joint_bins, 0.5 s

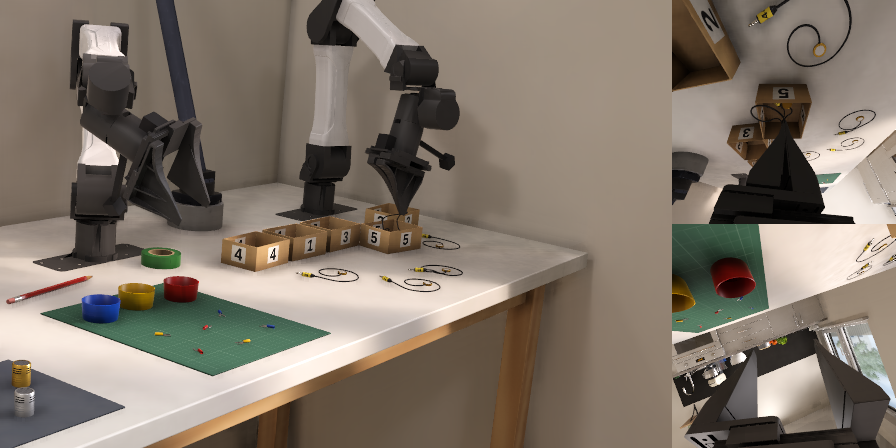R joints -41 -51 151 31 41 -23, 280 -334 125, 86 25 -43, -20 96 18, 75. L joints 18 -4 120 59 71 -91, 316 203 68, -1 -33 -94, 94 -32 10, 0. Camera 1324 -1508 471, -54 81 -22, 81 57 9

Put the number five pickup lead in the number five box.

128 128 128 128 128 128 255 132 133 127 125 127 125 0
